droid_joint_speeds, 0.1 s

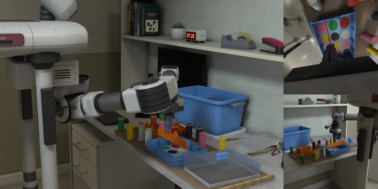R joints 69 103 -81 124 -75 90 -36, 631 -38 116, 1 1 -100, 100 1 1, 2. Torso joints 524. Base. Camera -171 -1272 579, 47 86 -22, 88 -48 1

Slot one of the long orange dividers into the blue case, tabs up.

[0.00, -0.01, -0.02, 0.00, -0.02, -0.01, 0.00, 0.97, 0.000, 0.000, 0.000, 0.00]
